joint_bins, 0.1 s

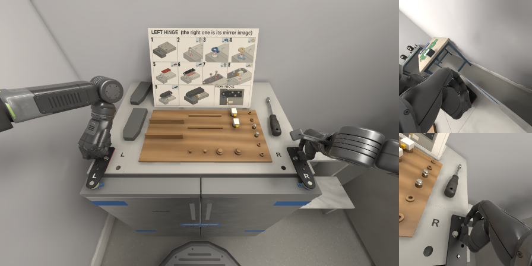R joints 99 79 -107 130 42 -70 83, 435 -344 7, 4 -1 -100, 94 -34 4, 0, tips 17 35 106, 19 55 108, 6 45 63, -10 42 56, -22 42 51. L joints 104 44 -113 84 108 -111 -164, 431 330 6, -4 2 -100, 92 -39 -5, 0, tips 17 -36 106, 19 -56 108, 7 -45 63, -10 -42 56, -22 -41 51. Torso joints 224. Base. Head 0 43. Camera 128 -1 467, 65 0 -76, 0 -100 0

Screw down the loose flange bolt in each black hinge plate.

128 130 128 128 129 132 123 0 128 125 129 128 131 130 128 128 128 128 128 128 128 128 128 128 128 129 127 130 128 131 0 128 130 129 128 125 129 128 128 128 128 128 128 128 128 128 128 128 128 128 128 128
